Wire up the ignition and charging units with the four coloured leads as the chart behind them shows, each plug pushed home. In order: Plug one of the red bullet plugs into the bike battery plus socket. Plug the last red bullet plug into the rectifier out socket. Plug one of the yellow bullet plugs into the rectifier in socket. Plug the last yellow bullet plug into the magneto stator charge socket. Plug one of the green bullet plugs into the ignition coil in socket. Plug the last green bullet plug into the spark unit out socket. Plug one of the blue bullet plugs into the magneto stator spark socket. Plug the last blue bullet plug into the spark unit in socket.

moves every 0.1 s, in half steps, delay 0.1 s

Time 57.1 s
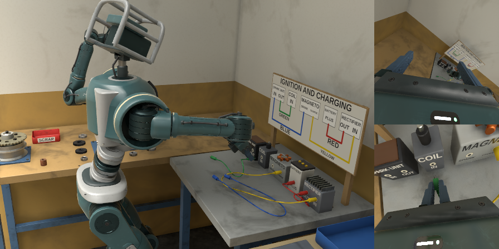C520 R575674623558579521534500406012e546608539 L446570689592530527538459417110e370625678

hold
hold
R509500502
R518498506499500502500
R520498507
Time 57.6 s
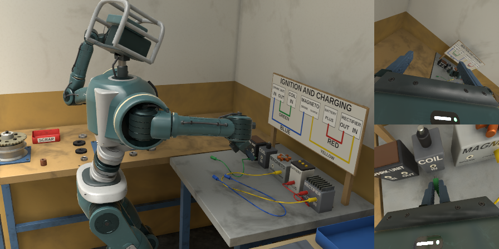C520 R576674623558579521534500406012e546608539 L446570689592530527538459417110e370625678

R521498509499498502500
R516500506
R514500505
R516500506
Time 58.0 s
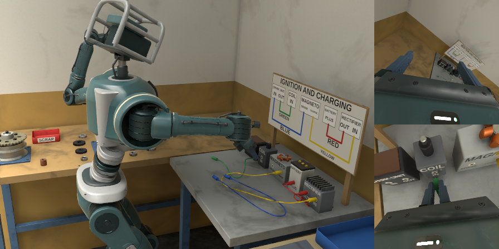C520 R580674624556580521535500406012e546608540 L446570689592530527538459417110e370625678

R518500508
R522500507
R525500508
R529500509
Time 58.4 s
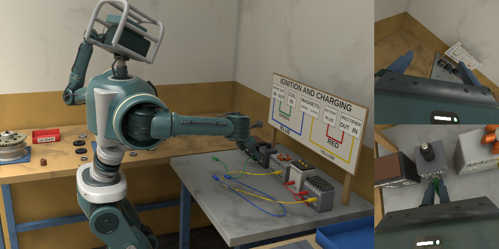C520 R582674625555581520535500406012e545609542 L445570688592529527538459417110e370625678

R534500512
R534500512
R525498508503500495500
R516498504
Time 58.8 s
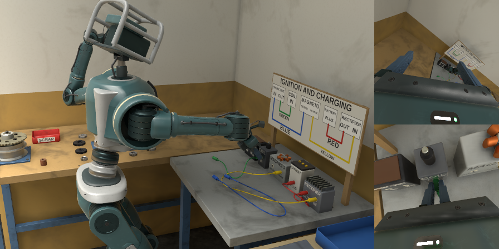C520 R584674626554582519535499406012e545609543 L445570688592529527538459417110e370625678

R509498502
R507498502
hold
hold
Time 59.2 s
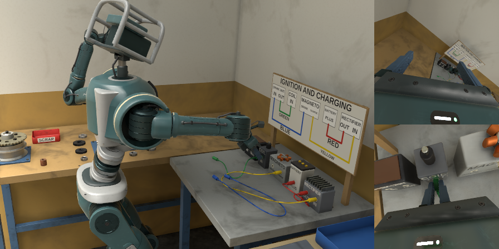C520 R584674626555581520535500406012e545609543 L446570689592530527538459417110e370625678

R507496502501500498522
hold
R502498501
R496496499
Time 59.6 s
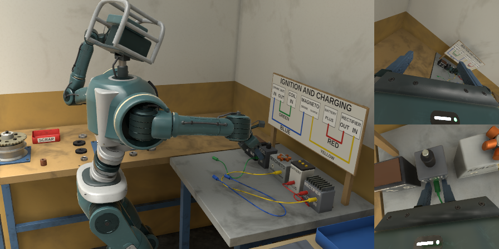C520 R585674626556580520535500406031e545609543 L446570689592530527538459417110e370625678

R489490497
R480480493
R469470492500494500500
R459466494500486500500
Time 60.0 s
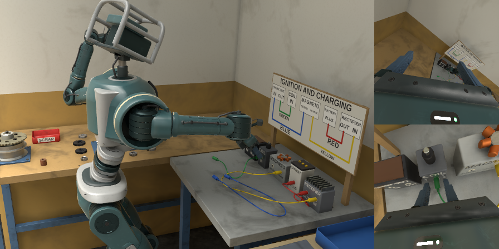C520 R583672625556580521535500406034e546608541 L446570689592530527538459417110e370625678

R462472495500476500500
R467480500500468500500e505480470
R469484502500464500500e504480468
R469486502500462500500
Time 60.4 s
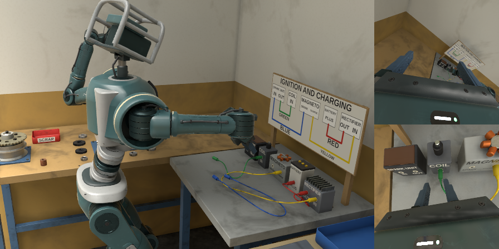C520 R574665625551580531552500415034e547604535 L446570689592530527538459417110e370625678

R470488504500462500500
R470488506500462500500
R470490506500462500500
R470494504502462499500
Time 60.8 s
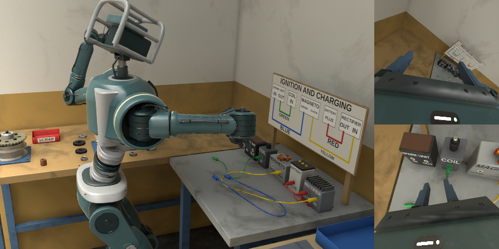C520 R568663625541580544573500432034e547601529 L446570689592530527538459417110e370625678

R470496504502464499500
R470498506500464500500e499488480
R471498508500462500500
R472500505500462500500
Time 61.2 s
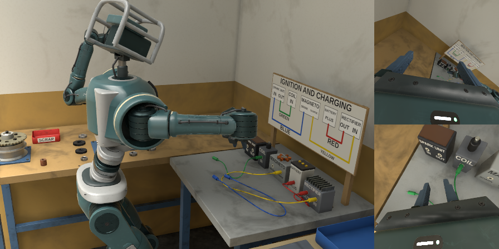C520 R562662626530580553587500451034e547600524 L446570688592530527538459417110e370625678

R472500505500462500500
R470502506500462500500
R472504505500462500500
R472506505502462499500
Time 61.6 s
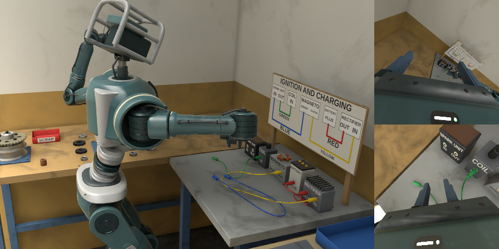C520 R556662627515580559597500476034e547599522 L446570689592530527538459417110e370625678

R475506507502462499500
R474508505500462500500e501512504
R474510505500462500500
R477510506500462500500
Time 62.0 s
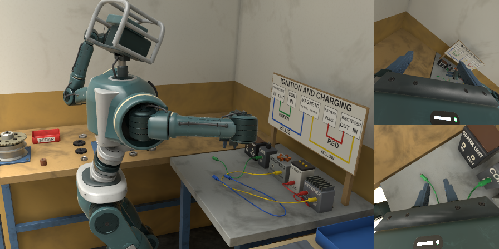C520 R550663628496579561600500507034e547602521 L446570689592530527538459417110e370625678

R479512506500462500500
R479510506502462499500
R481512505502462499500
R483514505500462500500
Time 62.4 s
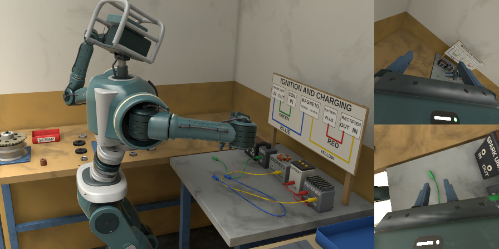C520 R545666629480579558594500533034e547607523 L446570689592530527538459417110e370625678

R487512505500466500500
R489510505500474500500
R493510504500484500500
R495506503
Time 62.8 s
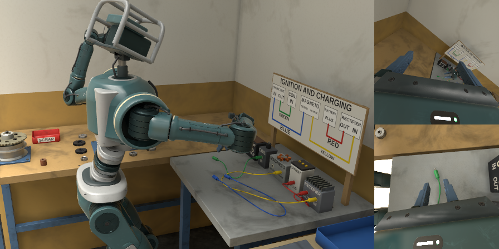C520 R543668630468579553586500552034e547612528 L446570689592530527538459417110e370625678

R499504502499498498500
hold
hold
hold
